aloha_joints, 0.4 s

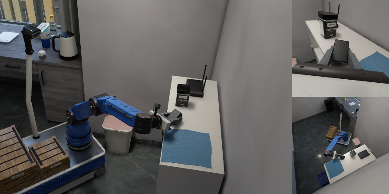R joints 92 43 30 72 105 103, 489 -912 1077, 93 12 -36, 13 -99 0, 49. Camera -439 -1791 2121, 51 63 -59, 80 -59 6
[1.611, 0.745, 0.521, 1.262, 1.834, 1.801, 0.39]

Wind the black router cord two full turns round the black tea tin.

[1.630, 0.619, 0.694, 1.239, 1.741, 1.776, 0.31]
